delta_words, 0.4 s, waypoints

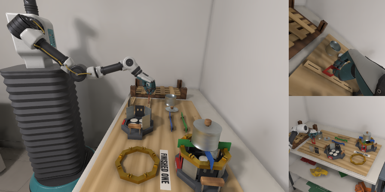R 36 296 870, 10 100 0, 99 -10 -9, 0, tips 15 40 124, 23 52 126, 6 53 124, -10 40 62, -21 40 56. Base. Camera 391, 0 35 94, 100 -1 0

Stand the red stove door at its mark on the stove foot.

R left 3 up 72 near 6 tipaway 0t502517493i498490496m500494497r500501495l500501497 B500500500
